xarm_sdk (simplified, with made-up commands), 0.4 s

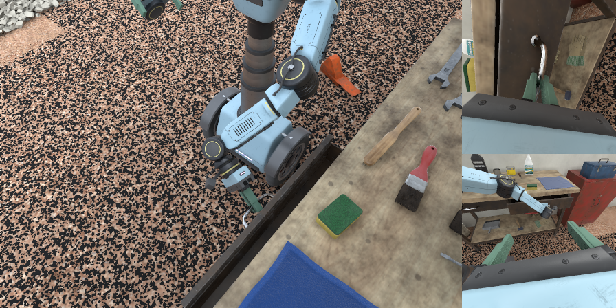R 392 -72 1123, 24 89 -40, 96 -15 24, 110. L 576 442 794, 16 87 -46, -2 -47 -88, 11. Camera 911 667 1659, -41 -39 -83, -66 75 -2
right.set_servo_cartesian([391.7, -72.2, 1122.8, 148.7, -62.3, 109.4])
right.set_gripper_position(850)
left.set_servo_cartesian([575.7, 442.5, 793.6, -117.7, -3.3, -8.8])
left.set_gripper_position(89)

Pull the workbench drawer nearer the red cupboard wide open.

right.set_servo_cartesian([391.0, -73.2, 1123.1, 148.6, -62.3, 109.5])
left.set_servo_cartesian([571.5, 346.6, 793.7, -119.1, -5.0, -10.5])
left.set_gripper_position(0)
